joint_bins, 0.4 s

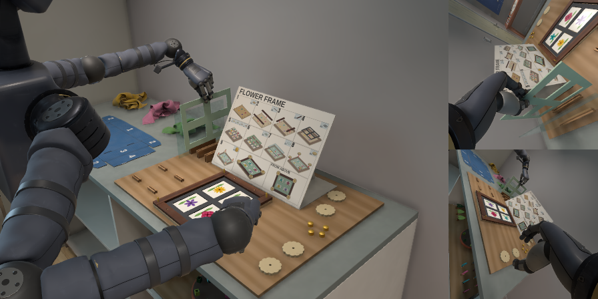R joints 113 136 -117 121 124 -57 -79, 292 -431 206, 37 17 -91, 61 69 38, 48, tips 15 15 125, 23 78 126, 6 78 125, -10 40 66, -21 39 60. L joints 79 28 -65 42 107 -72 -91, 723 210 244, 34 -6 -94, 2 100 -6, 0, tips 15 -39 124, 23 -51 126, 6 -52 125, -10 -42 56, -22 -41 51. Torso joints 753. Base. Camera -170 -944 748, 58 69 -44, 75 -66 -5

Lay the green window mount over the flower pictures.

128 128 128 128 128 128 128 129 128 128 128 128 128 128 128 128 128 128 128 128 128 128 128 129 128 128 128 128 127 129 1 128 128 128 128 128 128 128 128 128 127 127 128 128 128 128 128 128 128 128
